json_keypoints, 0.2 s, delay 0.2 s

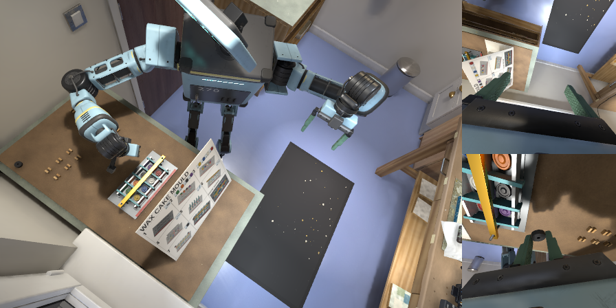R 370 -351 946, -32 13 -94, -11 -99 -10, 27. L 402 325 1280, 29 -17 -94, 51 86 0, 110. Base. Camera 799 -103 1974, -40 16 -90, -1 98 18
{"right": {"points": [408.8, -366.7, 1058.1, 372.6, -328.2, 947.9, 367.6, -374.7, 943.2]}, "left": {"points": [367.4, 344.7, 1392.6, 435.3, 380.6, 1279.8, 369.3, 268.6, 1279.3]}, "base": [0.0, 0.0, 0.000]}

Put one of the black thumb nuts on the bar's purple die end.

{"right": {"points": [412.8, -303.9, 1057.8, 372.8, -262.2, 951.1, 359.6, -294.3, 949.2]}, "left": {"points": [367.6, 344.8, 1392.2, 435.4, 380.8, 1279.3, 369.4, 268.8, 1278.9]}}
